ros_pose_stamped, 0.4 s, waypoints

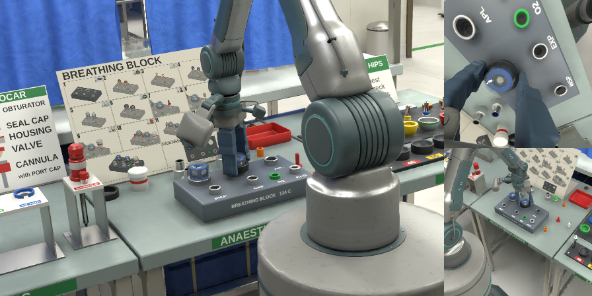R 506 35 69, -1 -1 -100, -72 70 0, 58. Base. Camera -941 559 673, 89 -31 -34, -35 -93 -6
pose: {position: {x: 0.5056, y: 0.0352, z: 0.0686}, orientation: {x: 0.390, y: -0.921, z: 0.003, w: 0.008}}
gripper: {position: 0.0583}
base: {forward: 0.0000, left: 0.0000, turn_left: 0.000}

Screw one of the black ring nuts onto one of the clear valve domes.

pose: {position: {x: 0.5318, y: 0.0444, z: 0.0661}, orientation: {x: -0.067, y: -0.998, z: -0.001, w: 0.004}}
gripper: {position: 0.0536}
base: {forward: 0.0003, left: 0.0001, turn_left: 0.000}
